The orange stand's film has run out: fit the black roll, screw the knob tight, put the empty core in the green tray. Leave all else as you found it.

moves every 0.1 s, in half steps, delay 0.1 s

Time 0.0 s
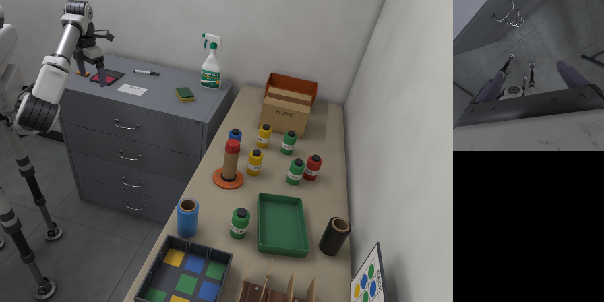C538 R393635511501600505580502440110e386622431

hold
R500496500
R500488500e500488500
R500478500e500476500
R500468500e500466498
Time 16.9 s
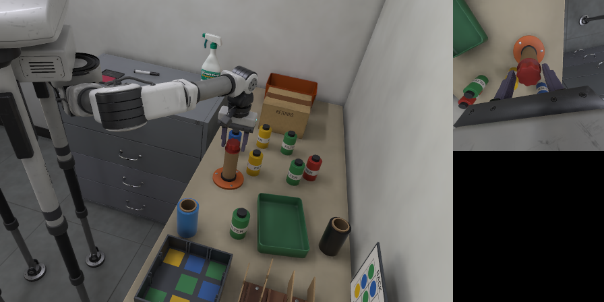C538 R521652451500600500403500524054e456586389

R500500500500500500460
R500500500500500500460
R500500500500498500460
hold
R500500500500500500460
R502500500500502498490
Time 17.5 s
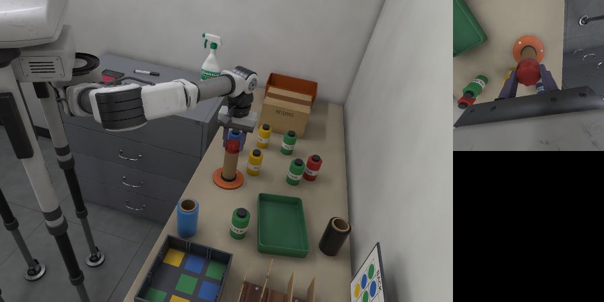C538 R521652451499600500403500524042e456586389

R502500500500484498490
R502500500500454500490e503518493
R502500500500424500500
R502500500500402500500
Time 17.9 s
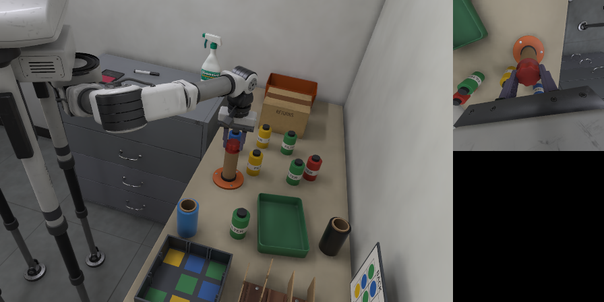C538 R521652451500600500400500509041e456587389

R502500500500390500500
R502500500500386502500
R502500500500386502500
R502500500500386502500e511536496
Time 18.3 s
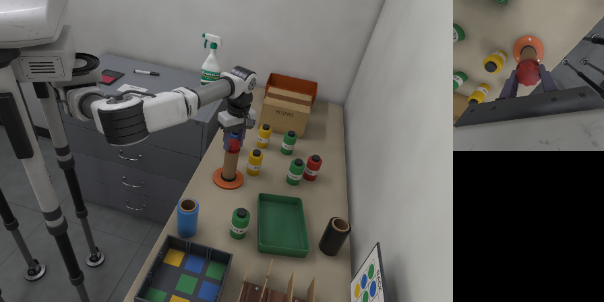C538 R521652451500600500421500438041e457593387

R502500502498386502500
R502500502498384502500
R502500502498384502500
R502500502498386502500
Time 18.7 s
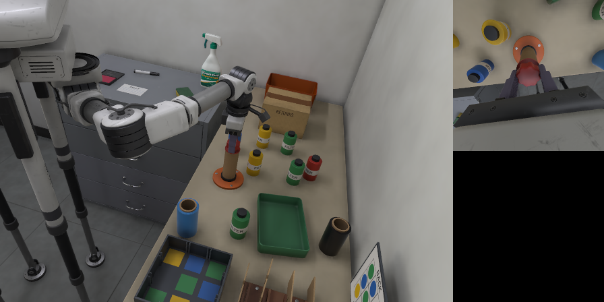C538 R521652451501600501492501400041e458600385

R502500502496386503500
R502500502496386503500
R502500502496386503500
R502500502496386501500
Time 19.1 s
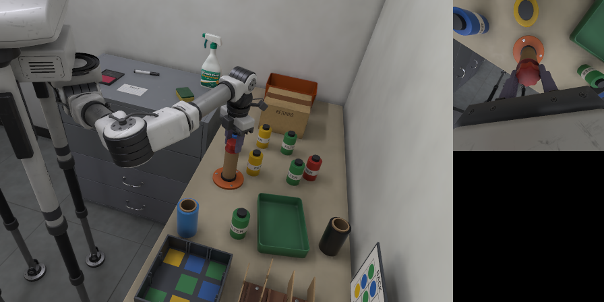C538 R521652451501600501568501427041e459605385

R502500502496384501500
R502500502496384501500e506490507
R502500502496386501500
R502500502496386499500
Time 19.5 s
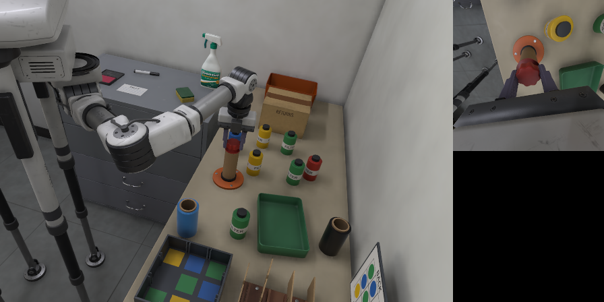C538 R521652451500600502600500501041e460607385

R502500502496384499500
R502500502496384499500e501482504
R502500502496386499500e499472504
R502500502498386498500
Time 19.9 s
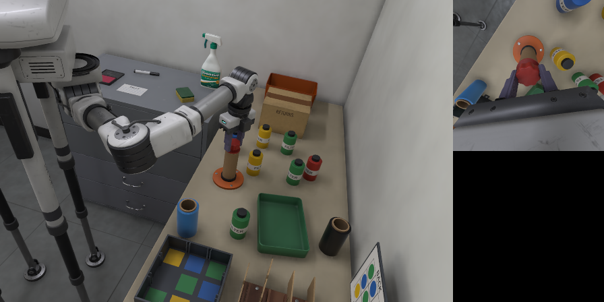C538 R521652451499600501566499575041e460607385

R500500502498386498500
R500500502498386498500
R500500502498394498500
R500500502498408498500
